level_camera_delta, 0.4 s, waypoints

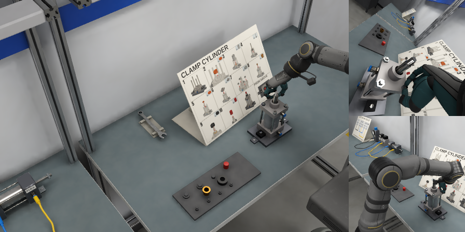R 328 1082 1109, 1 100 0, -100 1 -9, 2, tips 13 28 91, 16 49 93, 5 37 53. Base. Camera 1220, -2 72 69, 100 3 0

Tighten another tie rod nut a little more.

R500500502500513500498t506525482i506475477m500500500 B500500500
